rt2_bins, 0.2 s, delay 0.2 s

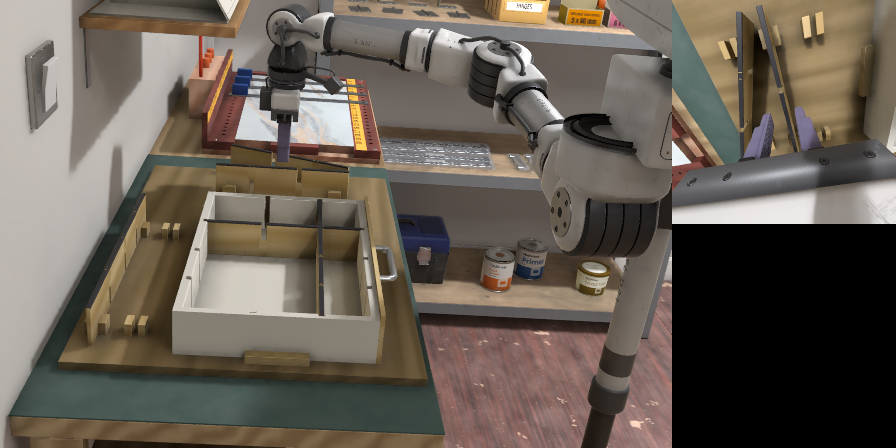R 671 -466 98, 0 -1 -100, -6 100 -1, 30. Base. Camera 555 953 602, 1 -91 -41, -100 -4 7

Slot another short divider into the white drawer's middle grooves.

0 128 129 108 130 128 128 185 128 128 128
